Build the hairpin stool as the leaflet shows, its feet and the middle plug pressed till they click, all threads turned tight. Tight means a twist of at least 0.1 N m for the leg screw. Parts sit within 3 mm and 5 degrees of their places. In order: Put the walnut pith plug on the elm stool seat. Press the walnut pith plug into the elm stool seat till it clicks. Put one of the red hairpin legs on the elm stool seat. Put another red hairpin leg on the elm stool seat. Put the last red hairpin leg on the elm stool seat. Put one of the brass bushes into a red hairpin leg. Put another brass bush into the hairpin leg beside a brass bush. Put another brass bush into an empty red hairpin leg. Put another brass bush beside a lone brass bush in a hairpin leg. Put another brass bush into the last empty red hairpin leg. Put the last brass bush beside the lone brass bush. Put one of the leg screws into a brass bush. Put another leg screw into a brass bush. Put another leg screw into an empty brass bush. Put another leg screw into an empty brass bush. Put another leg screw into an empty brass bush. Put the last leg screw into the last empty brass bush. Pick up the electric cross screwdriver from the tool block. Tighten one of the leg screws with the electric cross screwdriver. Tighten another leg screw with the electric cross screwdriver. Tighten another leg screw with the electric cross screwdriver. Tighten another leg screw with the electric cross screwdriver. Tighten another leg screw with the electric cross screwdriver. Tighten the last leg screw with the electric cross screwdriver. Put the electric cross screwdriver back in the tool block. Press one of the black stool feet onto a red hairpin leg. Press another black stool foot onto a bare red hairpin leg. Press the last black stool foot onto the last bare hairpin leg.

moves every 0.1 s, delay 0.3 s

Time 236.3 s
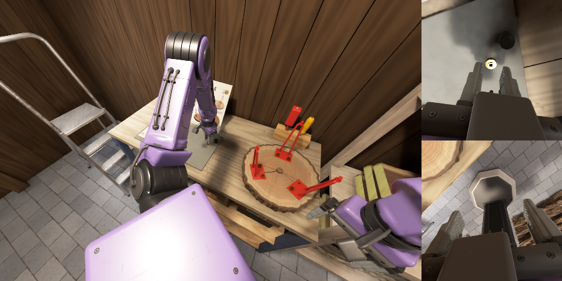C549 R572598262500600500554500416094e593523183 L497654385500600500558500419029e488528340 E558549

L501496498497482492500
L501496498496479491500
L501496497495476490500
L501496497494472489500
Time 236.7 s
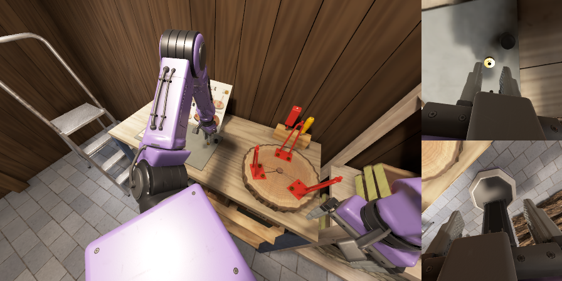C549 R572598262500600500554500416094e593524183 L497652384506600499568495427029e485527340 E558549

L502495497492470487500
L502495498490467487500
L502496498487466486500
L503497499485465486500
